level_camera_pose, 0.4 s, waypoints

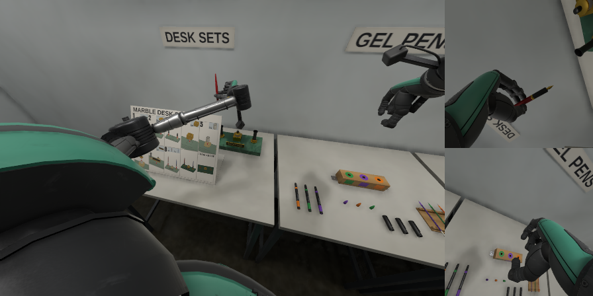R 444 239 358, 1 100 -1, 50 0 87, 26, tips 16 18 107, 16 76 108, 6 43 75, -10 40 66, -22 39 60. L -20 281 642, -76 23 61, -65 -14 -75, 7, tips 15 -34 124, 23 -55 125, 6 -56 125, -10 -42 57, -22 -41 52. Base. Head 35 42. Camera 573, -1 69 73, 100 2 0
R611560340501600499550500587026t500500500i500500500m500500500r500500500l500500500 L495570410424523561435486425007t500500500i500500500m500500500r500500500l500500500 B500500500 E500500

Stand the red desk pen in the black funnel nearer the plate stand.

R611560340500600499550501587027m500500499 L499592419415499552448499415000t500493498i499504498m500503499l501500501 E500499
